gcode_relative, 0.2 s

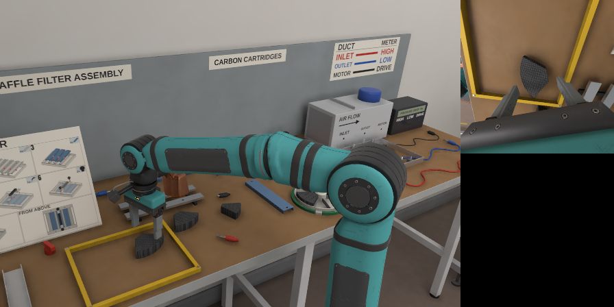R 617 84 63, 0 0 -100, 100 6 0, 76. Base. Camera -129 664 743, 56 -70 -44, -77 -64 4

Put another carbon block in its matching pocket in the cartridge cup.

G91 G1 X-2.8 Y2.1 Z-12.0 A0.0 B0.0 C-0.5 S76.4
